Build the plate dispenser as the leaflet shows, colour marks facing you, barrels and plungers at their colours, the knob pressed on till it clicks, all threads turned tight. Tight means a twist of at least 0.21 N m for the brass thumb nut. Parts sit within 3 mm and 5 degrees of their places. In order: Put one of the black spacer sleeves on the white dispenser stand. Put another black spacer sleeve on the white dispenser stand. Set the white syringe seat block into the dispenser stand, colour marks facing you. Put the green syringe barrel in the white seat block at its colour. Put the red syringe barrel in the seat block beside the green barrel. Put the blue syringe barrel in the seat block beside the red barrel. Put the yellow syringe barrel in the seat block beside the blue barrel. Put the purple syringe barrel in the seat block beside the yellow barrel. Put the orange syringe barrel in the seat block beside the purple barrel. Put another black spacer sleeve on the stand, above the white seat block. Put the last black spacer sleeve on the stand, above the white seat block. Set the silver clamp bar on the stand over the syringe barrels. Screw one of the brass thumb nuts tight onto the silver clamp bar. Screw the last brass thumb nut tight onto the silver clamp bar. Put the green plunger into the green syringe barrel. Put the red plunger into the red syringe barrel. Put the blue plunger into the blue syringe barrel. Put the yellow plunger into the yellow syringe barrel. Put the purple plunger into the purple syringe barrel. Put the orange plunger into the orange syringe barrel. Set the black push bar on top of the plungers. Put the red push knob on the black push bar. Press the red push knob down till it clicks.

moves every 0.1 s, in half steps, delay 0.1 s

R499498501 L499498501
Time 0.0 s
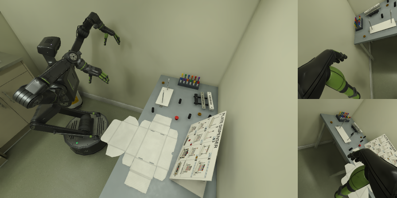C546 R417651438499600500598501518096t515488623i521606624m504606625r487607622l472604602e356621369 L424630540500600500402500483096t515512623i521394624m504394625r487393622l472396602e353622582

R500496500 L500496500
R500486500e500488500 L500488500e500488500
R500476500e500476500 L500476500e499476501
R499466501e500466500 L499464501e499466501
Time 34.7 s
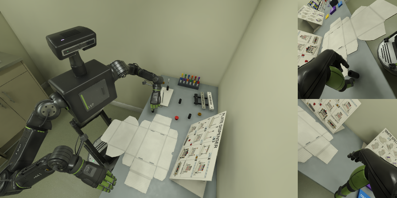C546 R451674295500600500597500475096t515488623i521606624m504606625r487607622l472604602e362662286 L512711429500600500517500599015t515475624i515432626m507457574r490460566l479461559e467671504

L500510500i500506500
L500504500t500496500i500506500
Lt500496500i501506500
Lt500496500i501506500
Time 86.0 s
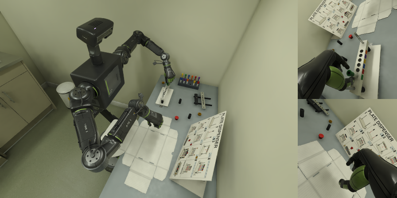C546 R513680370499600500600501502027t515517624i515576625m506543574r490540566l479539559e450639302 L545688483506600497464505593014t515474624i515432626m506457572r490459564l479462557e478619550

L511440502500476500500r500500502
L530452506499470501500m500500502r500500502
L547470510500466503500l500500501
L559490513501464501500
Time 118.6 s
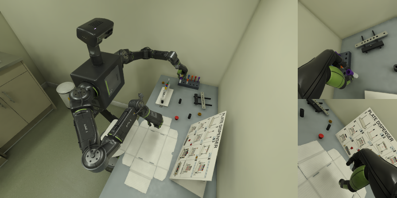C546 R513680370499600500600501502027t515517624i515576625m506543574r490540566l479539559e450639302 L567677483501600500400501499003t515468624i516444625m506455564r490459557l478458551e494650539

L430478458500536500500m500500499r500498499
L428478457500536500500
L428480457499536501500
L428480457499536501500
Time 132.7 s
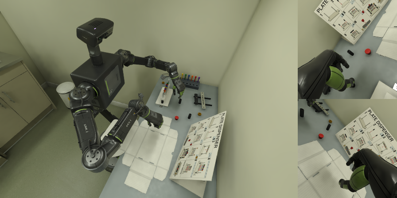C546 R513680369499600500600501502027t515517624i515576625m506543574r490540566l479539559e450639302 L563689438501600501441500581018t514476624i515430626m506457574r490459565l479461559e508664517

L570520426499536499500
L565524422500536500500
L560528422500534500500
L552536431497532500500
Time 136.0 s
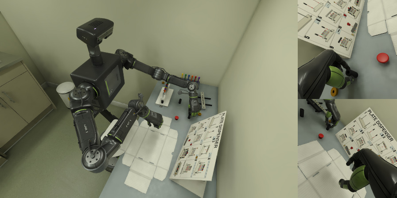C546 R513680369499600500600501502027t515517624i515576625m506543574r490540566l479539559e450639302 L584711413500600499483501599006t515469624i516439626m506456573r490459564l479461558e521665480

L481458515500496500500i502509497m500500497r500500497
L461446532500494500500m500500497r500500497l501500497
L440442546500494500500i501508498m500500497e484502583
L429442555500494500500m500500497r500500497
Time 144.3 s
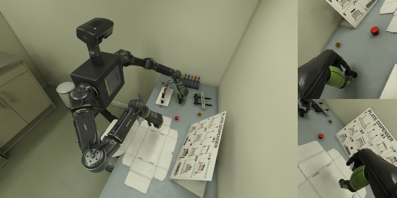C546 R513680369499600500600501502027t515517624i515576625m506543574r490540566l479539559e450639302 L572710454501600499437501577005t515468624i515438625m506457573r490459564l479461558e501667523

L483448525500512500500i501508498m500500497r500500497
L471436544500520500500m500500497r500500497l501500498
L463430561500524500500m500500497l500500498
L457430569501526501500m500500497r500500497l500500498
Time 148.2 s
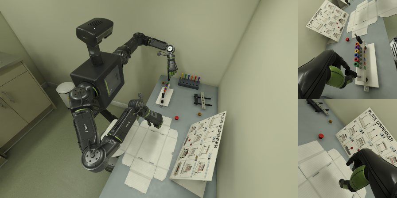C546 R513680370499600500600501502027t515517624i515576625m506543574r490540566l479539559e450639302 L548685493491599496483502599005t515468624i515438625m506455563r490457556l478458551e483634548

L503550500497500524500
L500536497499500513500
L496520499
hold
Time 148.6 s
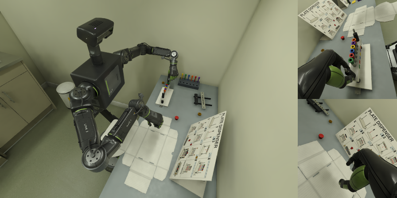C546 R513680370499600500600501502027t515517624i515576625m506543574r490540566l479539559e450639302 L548693493479598495483502598005t515467624i515438625m506455563r490457556l478458551e487645545

L497500500
hold
hold
hold
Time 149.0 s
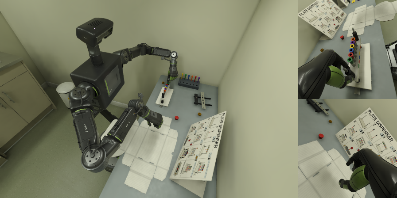C546 R513680370499600500600501502027t515517624i515576625m506543574r490540566l479539559e450639302 L548693493479598495483502598005t515467624i515438625m506455563r490457556l478458551e487645545

hold
hold
hold
hold
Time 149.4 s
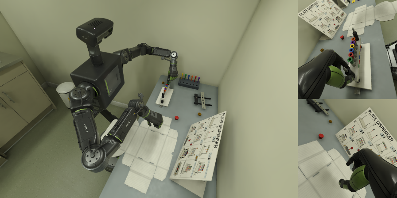C546 R513680370499600500600501502027t515517624i515576625m506543574r490540566l479539559e450639302 L548693493479598495483502598005t515467624i515438625m506455563r490457556l478458551e487645545

hold
hold
hold
hold
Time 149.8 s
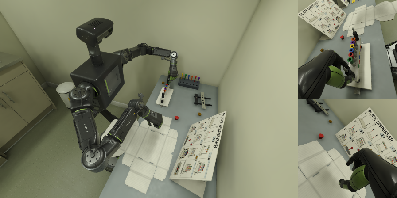C546 R513680370499600500600501502027t515517624i515576625m506543574r490540566l479539559e450639302 L548693493479598495483502598005t515467624i515438625m506455563r490457556l478458551e487645545

hold
hold
hold
hold
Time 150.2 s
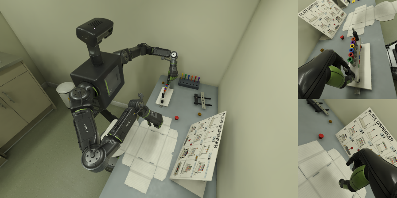C546 R513680370499600500600501502027t515517624i515576625m506543574r490540566l479539559e450639302 L548693493479598495483502598005t515467624i515438625m506455563r490457556l478458551e487645545

hold
hold
hold
hold
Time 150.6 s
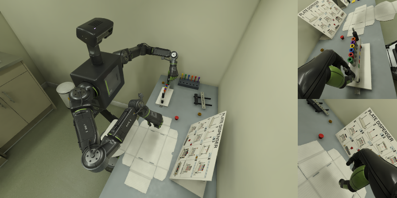C546 R513680370499600500600501502027t515517624i515576625m506543574r490540566l479539559e450639302 L548693493479598495483502598005t515467624i515438625m506455563r490457556l478458551e487645545

hold
hold
hold
hold
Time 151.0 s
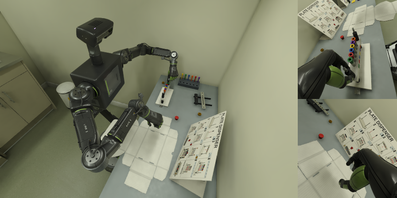C546 R513680370499600500600501502027t515517624i515576625m506543574r490540566l479539559e450639302 L548693493480598495483502598005t515467624i515438625m506455563r490457556l478458551e487645545

hold
hold
hold
Lt502492498i501507498
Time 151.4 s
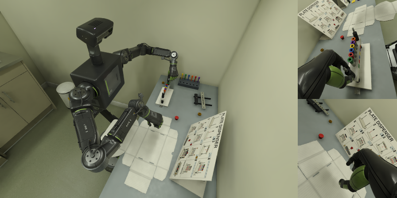C546 R513680370499600500600501502027t515517624i515576625m506543574r490540566l479539559e450639302 L548693493480598495483502598005t515467624i515438625m506455563r490457556l478458551e487645545

L497498500t501497499i501503499
Lt500501500i500499500
L499494499t500503500i500497500
L501482499t500505500i500496500
L503466500500500500500t500509500i500492500m500500502r500502502l500501502
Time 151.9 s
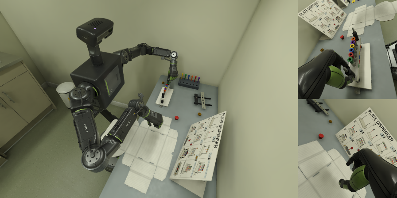C546 R513680370499600500600501502027t515517624i515576625m506543574r490540566l479539559e450639302 L549692493479598495483501598009t515470624i516436625m506455563r490457556l478458551e488645544

L507450501t500507500i500494500m500500504r500502506l500501503
L513444501m500500506r500500505l501503504
L526454502501496496500t500501500m500500506r500501504l501501505
L543470501504492490500m500500506r500500502
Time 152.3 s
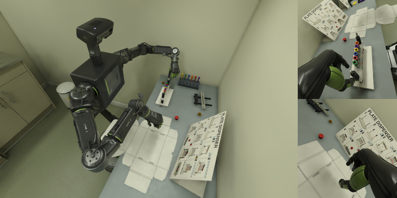C546 R513680370499600500600501502027t515517624i515576625m506543574r490540566l479539559e450639302 L552682494480598495482501598019t515477624i516430625m506455568r490459561l478461555e491645543

L567484504503488484500m500501504r500500502l500500503
L582492504503484481500m500501504r500500502
L585498504506484481500m500500502r500500502l500500502
L578500503506486484500m500500501r500500502
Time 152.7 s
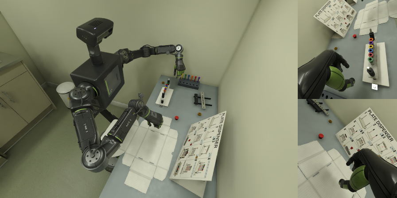C546 R513680370499600500600501502027t515517624i515576625m506543574r490540566l479539559e450639302 L570680495493600497471501596019t515477624i516429625m506457574r490459564l478461558e499649536

L560500503505490486500r500500502
L537500501504492490500
L517498499503496494500
hold
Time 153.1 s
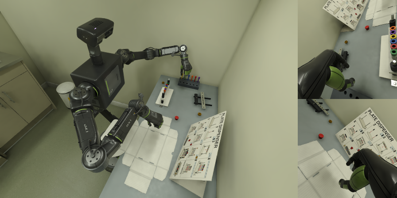C546 R513680370499600500600501502027t515517624i515576625m506543574r490540566l479539559e450639302 L580680496499600499466501594019t515477624i516429625m506456574r490459565l478461559e504650531

L497496500
hold
hold
hold
B499501495
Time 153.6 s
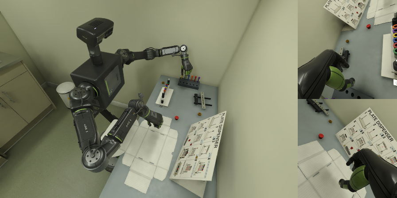C546 R513680370499600500600501502027t515517624i515576625m506543574r490540566l479539559e450639302 L580680496500600499466501594019t515477624i516429625m506456574r490459566l478461559e504650531

B494504481
B490507464
L494496500 B488508457
B489507463
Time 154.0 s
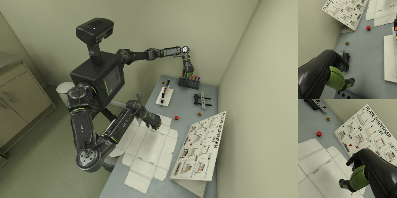C546 R505680365499600500600501493027t515517624i515576625m506543574r490540566l479539559e436639304 L583680485500600499475501597019t515477624i516429625m506456574r490459566l478461559e510650527

B493504480
hold
hold
hold
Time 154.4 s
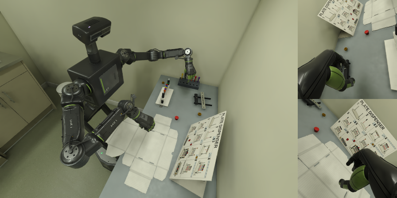C546 R501680364499600500599501489027t515517624i515576625m506543574r490540566l479539559e430639305 L584680481500600499478501598019t515477624i516429625m506456574r490459566l478461559e513650525

hold
hold
hold
R497498500
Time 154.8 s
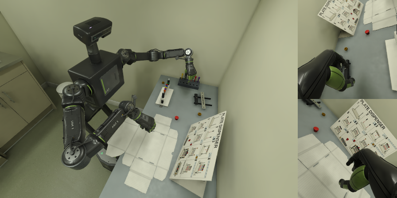C546 R501680364499600500599501489027t515517624i515576625m506543574r490540566l479539559e431639305 L584680481500600499478501598019t515477624i516429625m506456574r490459566l478461559e513650525

hold
hold
hold
Lt500502500i500497500m500500502
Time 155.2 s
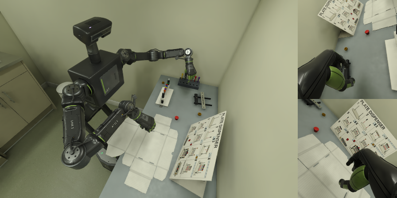C546 R501680364499600500599501489027t515517624i515576625m506543574r490540566l479539559e431639305 L584680481500600499478501598019t515477624i516429625m506456574r490459566l478461559e513650525

Lt500511502i501488502m499501514
Lt500523502i503477502m498485537
Lt500529499i504471499m498455547
Lt500525497i506478497m499443536
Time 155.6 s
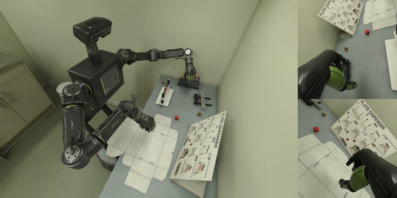C546 R501680364499600500599501489027t515517624i515576625m506543574r490540566l479539559e431639305 L584680481500600499478501598056t515497627i518407627m505444610r490459566l478461559e513650525

Li506487497m502452516
Lm502474502
Lm502489499
hold
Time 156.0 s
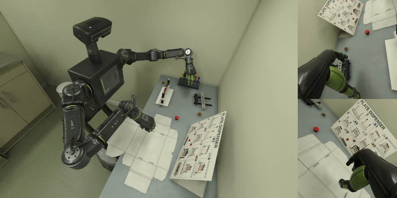C546 R501680364499600500599501489027t515517624i515576625m506543574r490540566l479539559e431639305 L584680481500600499478501598096t515512623i524395625m506395625r490459566l478461559e513650525

hold
hold
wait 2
L510504492500490500500t500496501i500503501m500503500
L523512483500480500500t500484502i500512501m500513501
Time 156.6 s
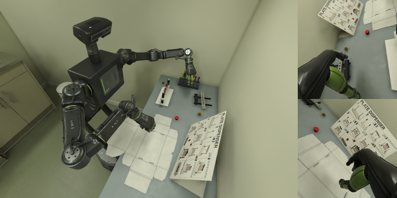C546 R501680364499600500599501489027t515517624i515576625m506543574r490540566l479539559e431639305 L586681480500600499473501596096t515510624i524397625m507395625r490459566l478461559e513650525

L534518477500472500500t500484501
L541522475501466499500t500487500i500510499m500512500
L544524472501464499500t500491499i500508499m500511499
L544524472500464497500t500487500i500510500m500512500
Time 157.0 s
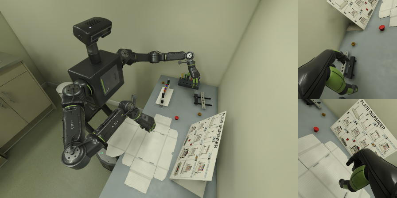C546 R501680364499600500599501489027t515517624i515576625m506543574r490540566l479539559e431639305 L594686475499600500452500588069t515494624i524410625m506409625r490459566l478461559e516652520

L544524472500464497500t500491500i500512500m500512500
L544522472500464500500i500512500m500512500
L544524472500464500500t500497500i500505500m500505500
L544524472500464497500i500505500m500505500
